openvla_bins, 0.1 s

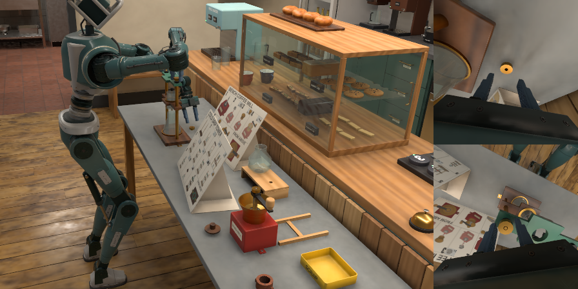R -191 -318 2230, -2 91 42, -84 -24 48, 38. L -133 -132 2509, 21 97 12, 81 -24 54, 50. Base. Camera 982, 3 -91 -42

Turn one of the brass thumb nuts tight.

128 128 128 128 127 128 39 128 128 128 128 128 128 117 128 128 128
